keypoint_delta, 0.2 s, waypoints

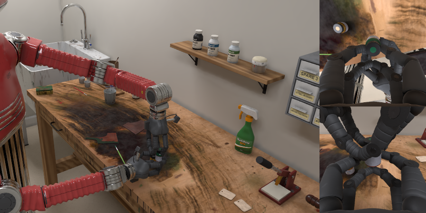R 35 769 1075, 68 17 72, 73 0 -69, 26, tips 19 -21 146, 18 21 146, -18 5 145, -18 -4 145. L 24 724 1075, 1 100 0, 38 0 -93, 23, tips 19 20 146, 18 -19 145, -18 -5 145, -18 5 145. Camera 874, 2 45 89, 100 -5 0

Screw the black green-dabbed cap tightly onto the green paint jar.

R500500500511500489489500509t500532483i499456475m500462470r500538470 L499500502493499512508499487t500469484i500541475m500538470r500462470
